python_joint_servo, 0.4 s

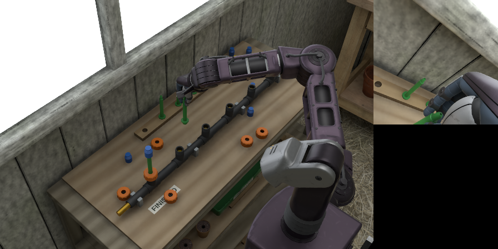R joints 119 53 -115 107 69 -72 76, 547 -234 1065, 1 0 -100, 94 -33 1, 4, tips 12 31 104, 20 48 106, 5 46 105, -8 35 50, -18 34 46. Torso joints 662. Base. Camera -64 437 1960, 45 -50 -74, -74 -67 1
arm.servo_j([2.076, 0.916, -2.010, 1.859, 1.212, -1.256, 1.334])
arm.gripper.move(0.004)
arm.move_thumb(0.012, 0.031, 0.104)
arm.move_index(0.020, 0.048, 0.106)
arm.move_middle(0.005, 0.046, 0.105)
arm.move_ring(-0.008, 0.035, 0.050)
arm.move_little(-0.018, 0.034, 0.046)
torso.move(0.662)
base.move(0.000, 0.000, 0.000)

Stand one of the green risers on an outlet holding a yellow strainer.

arm.servo_j([2.261, 1.096, -2.106, 2.051, 1.254, -1.309, 1.298])
arm.gripper.move(0.000)
arm.move_thumb(0.013, 0.034, 0.103)
arm.move_index(0.019, 0.043, 0.104)
arm.move_middle(0.005, 0.045, 0.105)
arm.move_ring(-0.008, 0.036, 0.049)
arm.move_little(-0.018, 0.035, 0.044)
